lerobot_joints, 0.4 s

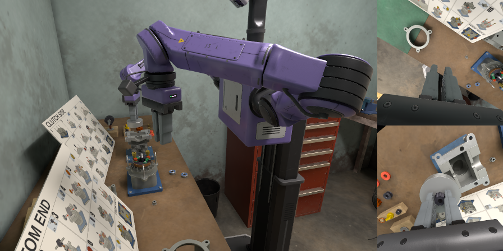R joints 142 37 26 99 -31 -75 64, 521 -284 179, 0 -1 -100, 24 97 -1, 20. L joints 155 68 46 112 -21 -124 -71, 421 329 317, 0 0 -100, 48 -88 0, 13. Torso joints 784. Base. Camera 451 849 534, -16 -93 -34, -98 18 -1
{"right_j1.pos": 141.6, "right_j2.pos": 37.2, "right_j3.pos": 25.7, "right_j4.pos": 98.7, "right_j5.pos": -30.6, "right_j6.pos": -74.9, "right_j7.pos": 64.0, "right_grip.pos": 21, "left_j1.pos": 155.0, "left_j2.pos": 68.0, "left_j3.pos": 46.3, "left_j4.pos": 112.0, "left_j5.pos": -21.2, "left_j6.pos": -123.5, "left_j7.pos": -71.4, "left_grip.pos": 14, "t1.pos": 784.4, "forward.pos": 0.0, "left.pos": 0.0, "turn_left.pos": 0.0}

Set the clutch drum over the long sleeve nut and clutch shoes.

{"right_j1.pos": 135.8, "right_j2.pos": 28.6, "right_j3.pos": 39.6, "right_j4.pos": 100.1, "right_j5.pos": -30.2, "right_j6.pos": -76.5, "right_j7.pos": 49.9, "right_grip.pos": 0, "left_j1.pos": 155.1, "left_j2.pos": 68.2, "left_j3.pos": 46.3, "left_j4.pos": 112.1, "left_j5.pos": -21.3, "left_j6.pos": -123.6, "left_j7.pos": -71.3, "left_grip.pos": 14, "t1.pos": 784.5, "forward.pos": -0.1, "left.pos": 0.0, "turn_left.pos": 0.0}
